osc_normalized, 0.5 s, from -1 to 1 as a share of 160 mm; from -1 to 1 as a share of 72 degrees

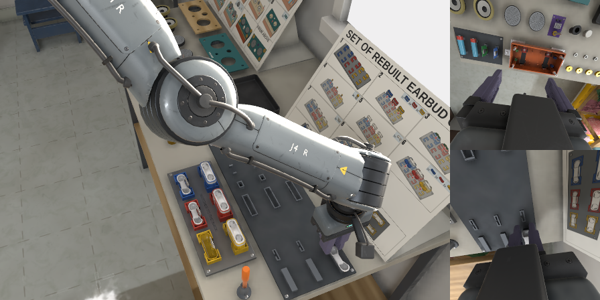R 436 -472 790, 1 0 -100, 100 0 1, 18. L 240 270 945, 0 0 -100, 0 -100 0, 94. Base. Camera 87 -785 1552, 24 61 -75, 93 -36 0

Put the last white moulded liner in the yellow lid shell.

[-0.353, 0.188, 0.229, -0.002, 0.003, -0.007, 0.68, 0.000, 0.000, 0.000, 0.000, 0.000, 0.000, -1.00, 0.000, 0.000, 0.000]
